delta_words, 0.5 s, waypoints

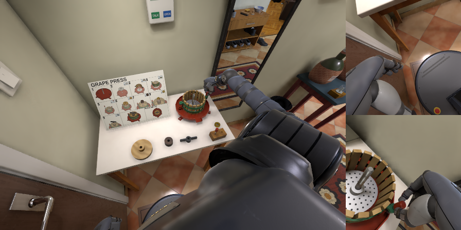R 203 609 634, 1 100 4, -45 -3 89, 4, tips 15 32 124, 16 57 126, 7 45 62, -10 42 56, -22 42 51. L -217 683 -58, 37 87 -32, 45 -47 -76, 96, tips 15 12 123, 21 -106 124, 4 -106 125, -13 -107 122, -28 -104 102. Base. Head -39 53. Camera 743, -2 80 60, 100 2 0

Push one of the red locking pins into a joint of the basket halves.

R left 1 down 5 tipaway 0 close 4t502519494i503482493m500500500r500500500l500500500 L right 0 tipaway 0i500500500m500500500l500500500 B500500500
